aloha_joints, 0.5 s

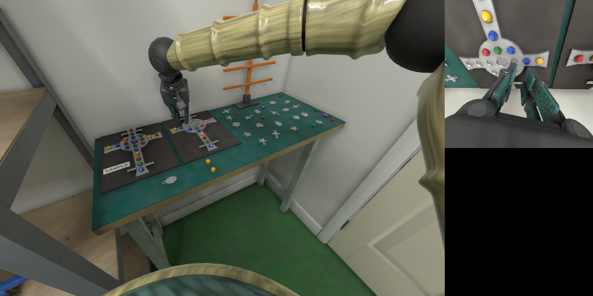R joints 128 -14 81 87 111 66 -118, 526 463 54, 27 21 -94, -60 80 0, 20. Torso joints 261. Camera 123 44 369, 66 39 -64, 51 -86 0
[2.243, -0.250, 1.418, 1.512, 1.943, 1.150, -2.063, 0.17, 0.261]

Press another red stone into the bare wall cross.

[2.196, -0.100, 1.402, 1.540, 1.925, 1.174, -2.211, 0.17, 0.261]
